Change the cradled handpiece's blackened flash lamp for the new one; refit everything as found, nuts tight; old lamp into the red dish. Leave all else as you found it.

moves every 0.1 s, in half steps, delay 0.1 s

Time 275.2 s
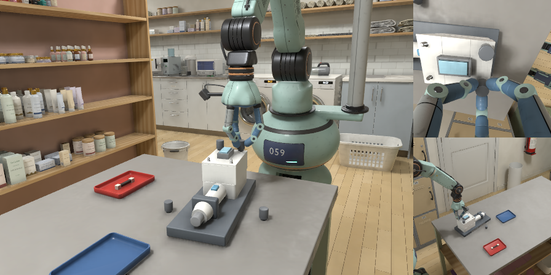C515 R519553439500600500570500571014t500485645i513507645m487507645e551431494

R501502503500580500500
R502502501500606500500
R500502500501616498500
R500502500499618497500
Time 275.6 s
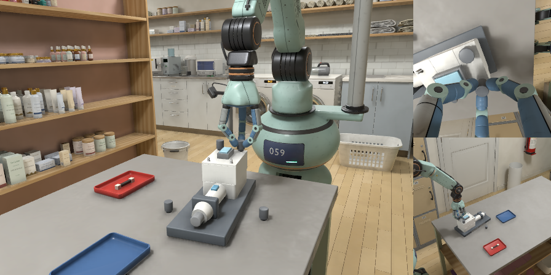C515 R519553439499600500597501522014t500485645i513507645m487507645e551431494

R502502501498620499500
R502502501500620500500
R500502500500618500500
R500502500500618500500
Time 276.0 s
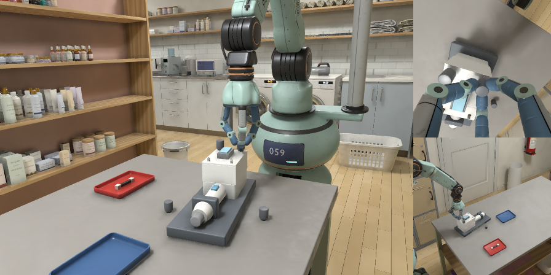C515 R519553439500600500578500438014t500485645i513507645m487507645e551431494

R502502501498618499500
R502502501498618499500
R500502500501618498500
R500500500501616498500
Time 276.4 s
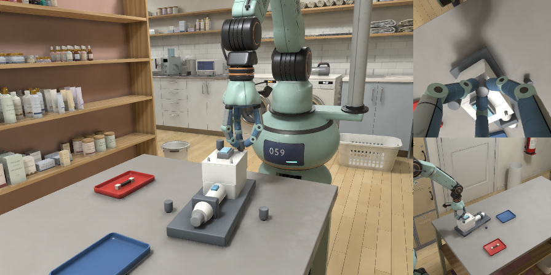C515 R519553439499600500500500400014t500485645i513508645m487507645e551431495

R500500500498620499500
R500502500497618501500
R500500500500618500500
R500500500500618500500
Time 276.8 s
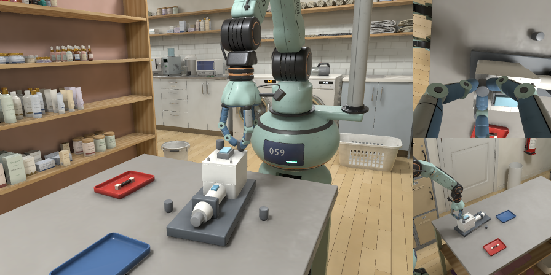C515 R519553439500600500423500437014t500485645i513507645m487508645e551431494

R500502500500618500500
R502500501500618500500
R500500500500618500500
R500500500498618499500
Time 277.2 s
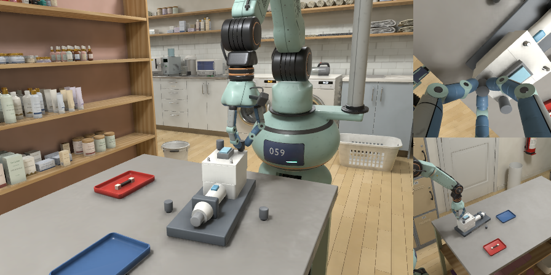C515 R520553439500600501402500520014t500485645i514507646m487508645e551431494

R502500501498618499500
R502500501500618500500
R500500500502618501500
R502500501500614500500t500508497i488494494m511494495
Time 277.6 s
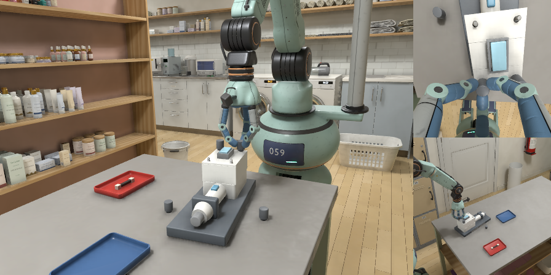C515 R520553439500600500454500589014t500485645i514507646m487508645e551431494

R502498501500594500500t500503499i496498498m504498498
R501496503500560500500t500499500i501501500m499501500
R500496500500510500500t500497500i502502500m497502500
R500496500500462500500t500497500i502502500m496502500
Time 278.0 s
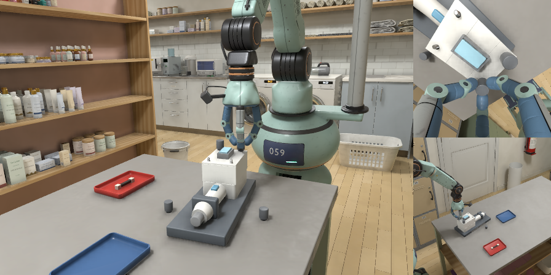C515 R520553439500600500520500598016t500484646i515507646m487508646e551431495

R500498500500422500500
R500500500500396500500t500498500i502501500
R500500500502384501500t500498500i502502500m498501500
R500500500502384501500t500498500m498501500
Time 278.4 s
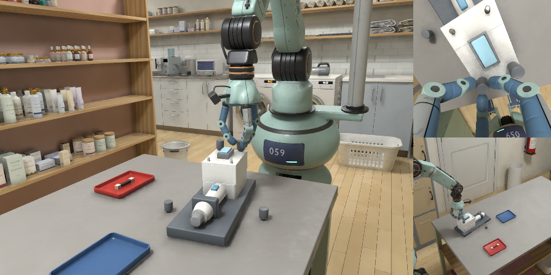C515 R520552439500600500479500598022t500481646i517509646m484510646e551430495

R500500500500382500500t500498501m498501501
R500500500500382500500
R500500500500382500500
R500500500500382500500t500499500
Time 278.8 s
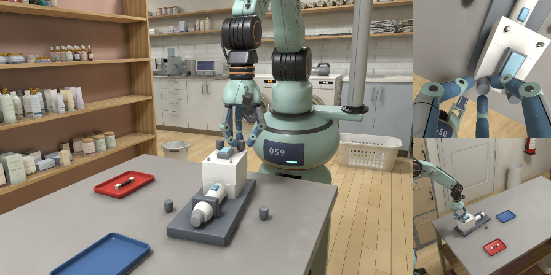C515 R520552439500600500411499546027t500479647i519511646m481511646e551430495

R500500500500384500500
R500500500500382500500
R500500500502382501500i501501501
R500500500502382501500
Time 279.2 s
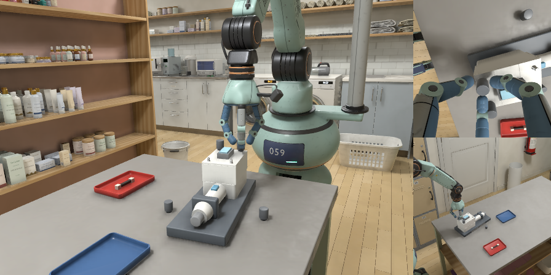C515 R520552439500600500414500450028t500477647i519511646m481511647e551430495

R500500500500382500500
R500500500500384500500
R500500500502382501500
R500500500502382501500
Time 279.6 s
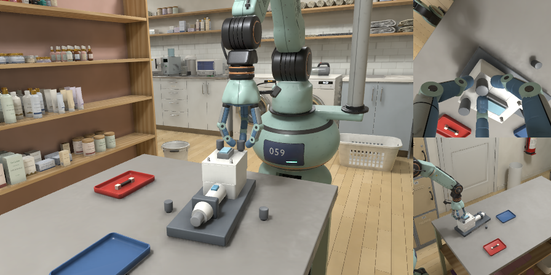C515 R520552439500600500484500401029t500477647i520511647m481511647e551430495

R500500500500382500500
R500500500500382500500
R500500500502384501500
R500500500502382501500
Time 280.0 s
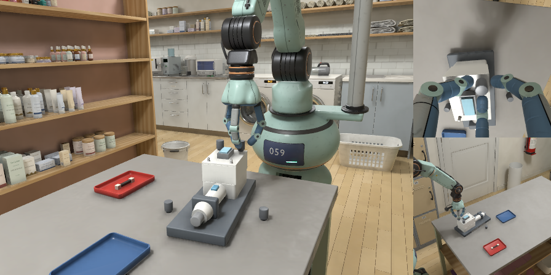C515 R520552439500600500567500426029t500477647i520511647m481511647e551430495

R500500500500382500500
R500500500500384500500
R500500500500382500500
R500500500502386501500t500505500i495497500m504497500
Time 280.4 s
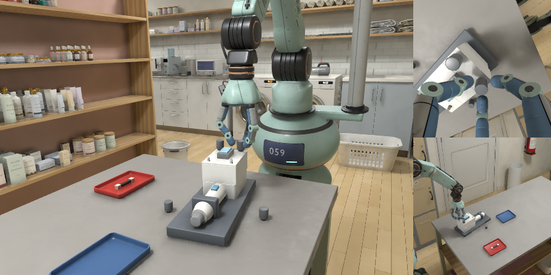C515 R520552439500600500600500505029t500477647i520511647m481511647e551430495

R500502500500408500500
R500504500500436500500t500505500i495497500m504497500
R500504500500466500500t500502499i497498498m502499499
R500502500500490500500t500506497i493496496m507496496
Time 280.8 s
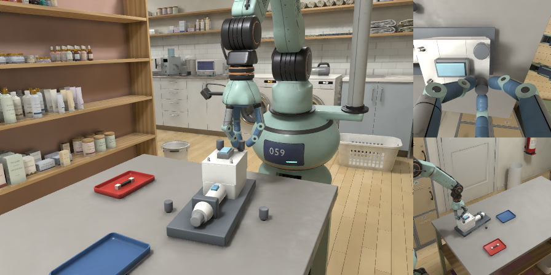C515 R520553439500600500574500568020t500482647i516509647m484509647e551431495

R500500500t500510495i488493493m512493493
Rt500511495i487492493m512493493
Rt500508497i490494495m509495496
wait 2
R502496501
hold
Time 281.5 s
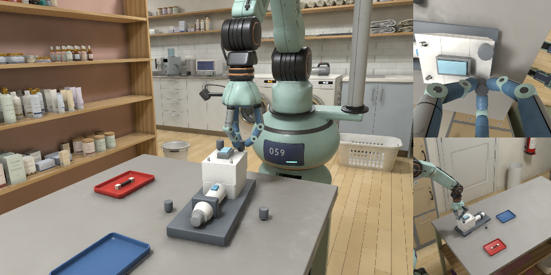C515 R520553439500600500571500571015t500484646i513508646m487507645e551431494

Rt500509496i489494494m509495495
Rt500510495i488493493m511494494
Rt500511494i486492492m512493492
R500498500500512500500t500512494m513493492
R500498500500534500500
R500496500500564500500
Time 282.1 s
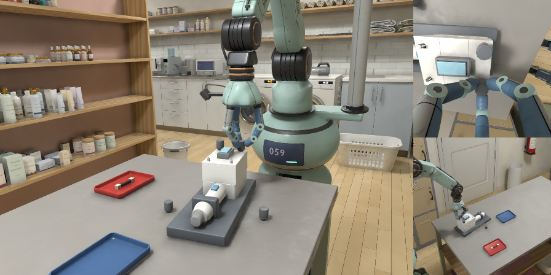C515 R520553439500600500575500566014t500484646i513507646m488507645e551431494

R500496500500594500500
R501498503500610500500
R501498503500616500500
R501496503500618500500
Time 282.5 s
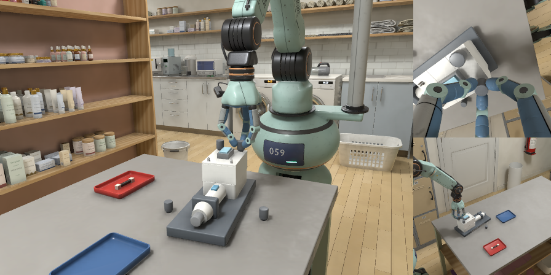C515 R520553439500600500600500500014t500484646i513507646m487507645e551431494

R501496503500620500500
R501498503500616500500
R501496503500618500500
R501496503500620500500
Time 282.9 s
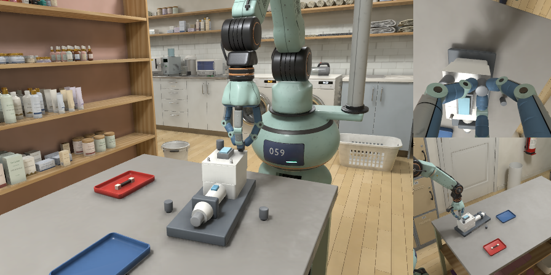C515 R519553439500600501563501422014t500484646i513508646m487508645e551431494

R502496501498618499500
R502496501498618499500m514491492
R501496503500616500500
R502496501500618500500
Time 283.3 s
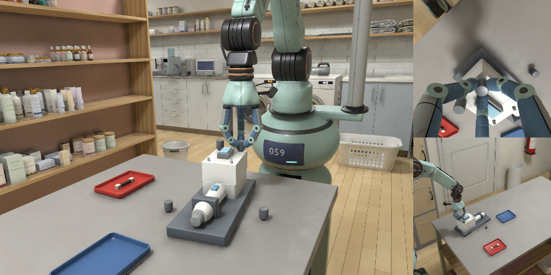C515 R519553439500600500490500401014t500485646i513508646m487508645e551431494

R502496501500618500500
R502496501498618499500
R502496501498618499500
R502496501500618500500
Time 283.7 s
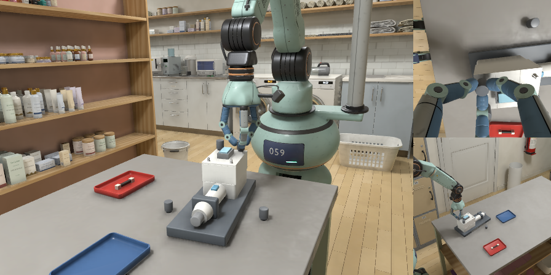C515 R519553439500600500411500455014t500485646i513508646m487508645e551431494

R502496501500618500500
R502496501500618500500
R502496501498618499500
R502496501498618499500
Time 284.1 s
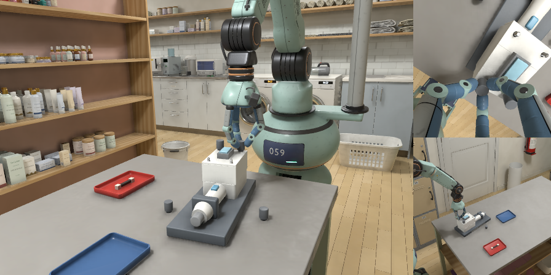C515 R519553439500600501409500541014t500485646i513508646m488508645e551431494

R502496501500616500500
R502496501500618500500
R502496501500620500500
R502494501500604500500t500505497i492496496m506495496
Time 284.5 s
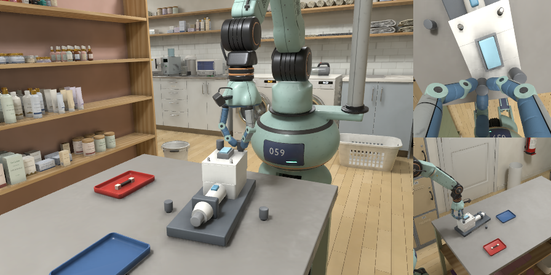C515 R520553439500600500475500597014t500484646i514507646m488508645e551431494

R500492500500578500500t500501500i499500500m500501500
R500492500t500498500i502501500m498501500
R500494500500486500500t500497500i503502500m497502500
R502498501500440500500t500497499i503502499m497501499
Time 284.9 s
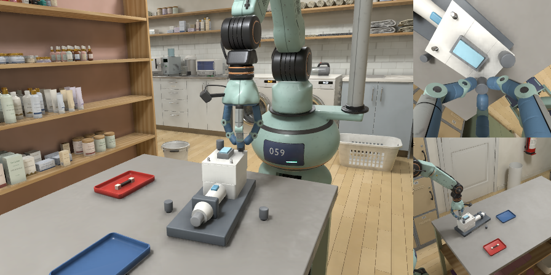C515 R520552439500600500518500598018t500482646i515508647m486509646e551430495

R500500500500406500500m497501500
R500500500500388500500t500498500i502502500m497501501
R500500500500384500500t500498501i502502501m497501501
R500500500500382500500m498501501
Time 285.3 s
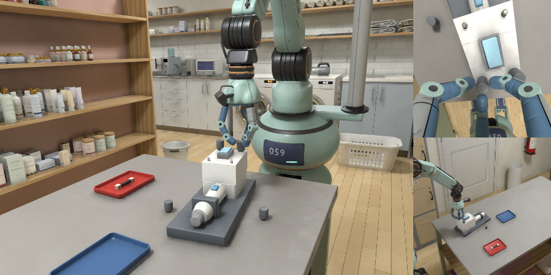C515 R520552439500600500449500586025t500479646i518510646m483510646e551430495

R500500500500382500500m498501501
R500500500500384500500t500499500
R500500500500382500500
R500500500500382500500
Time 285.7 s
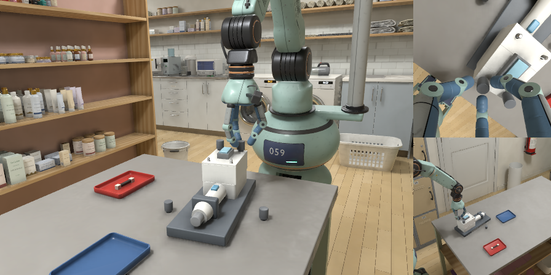C515 R520552439500600500401500514028t500478646i519511647m481511647e551430495

R500500500500382500500
R500500500500382500500
R500500500502384501500
R500500500502384501500
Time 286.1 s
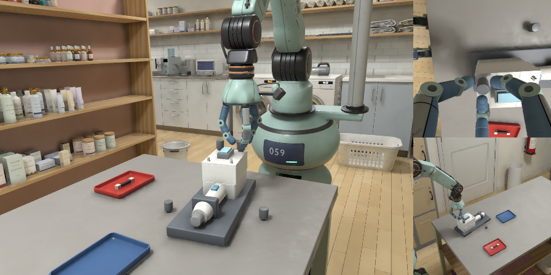C515 R520552439500600500427500432028t500477646i519511647m481511647e551430495

R500500500500382500500
R500500500500382500500
R500500500500384500500
R500500500500382500500
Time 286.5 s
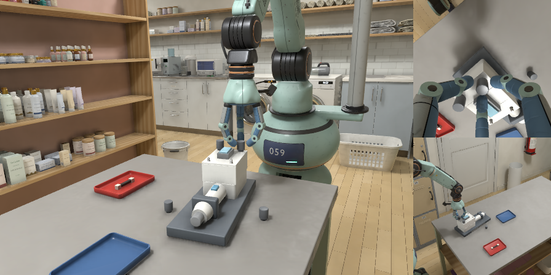C515 R520552439500600500506500400028t500477646i519511647m481511647e551430495

R500500500500382500500
R500500500502384501500
R500500500502382501500
R500500500500380500500
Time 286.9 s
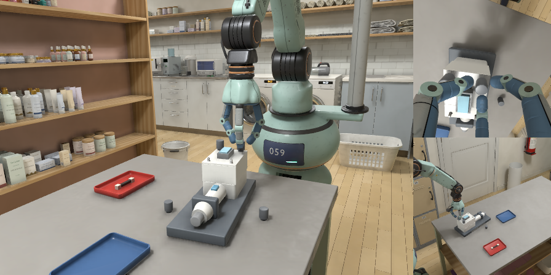C515 R520552439500600501581500442028t500477646i519511647m481511647e551430495

R500500500500382500500
R500500500500384500500
R500500500500382500500
R500500500500396500500t500505500i496497500m505497500
